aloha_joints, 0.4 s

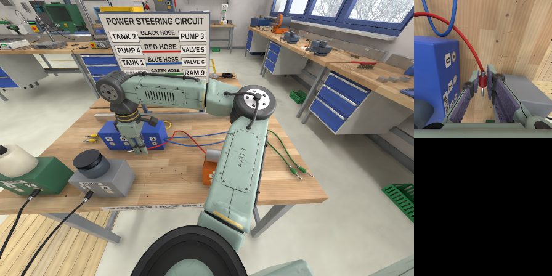R joints 44 109 -79 111 112 -90 -13, 655 124 94, 1 5 -100, -99 15 0, 15. Torso joints 616. Base. Head -16 44. Camera 235 -23 499, 69 -20 -69, -28 -96 0
[0.773, 1.899, -1.378, 1.932, 1.959, -1.574, -0.219, 0.12, 0.616, 0.000, 0.000, 0.000, -0.281, 0.768]

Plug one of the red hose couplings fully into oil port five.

[0.613, 1.905, -1.402, 1.848, 1.919, -1.587, 0.455, 0.07, 0.617, 0.000, 0.000, 0.000, -0.280, 0.768]
